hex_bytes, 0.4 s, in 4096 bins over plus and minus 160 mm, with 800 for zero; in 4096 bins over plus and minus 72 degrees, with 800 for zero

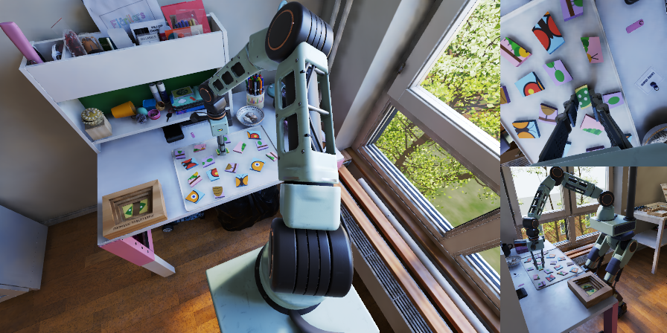R -117 699 581, -1 100 -1, -25 0 97, 27. Base. Head -22 55. Camera 728, 0 82 57, 100 0 0

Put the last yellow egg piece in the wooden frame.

8058067D5803800808D58800800800800800
